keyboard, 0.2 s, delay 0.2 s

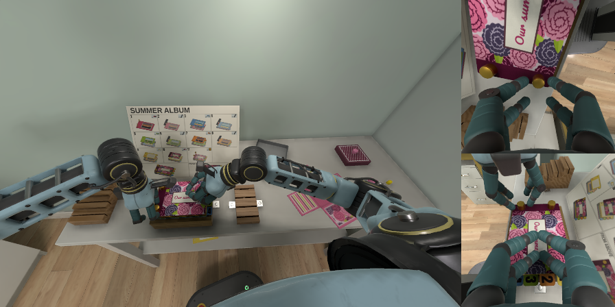R -113 466 248, -77 64 -2, -2 0 100, 0, tips 18 -6 130, 19 7 130, -19 8 130, -19 -5 130. L -238 476 201, -9 100 -3, 27 0 -96, 27, tips 19 22 131, 19 -22 131, -19 -21 131, -19 21 131. Base. Head -20 49. Camera 565, 0 75 66, 100 0 0

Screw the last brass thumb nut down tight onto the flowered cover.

L> d7 s3 q26
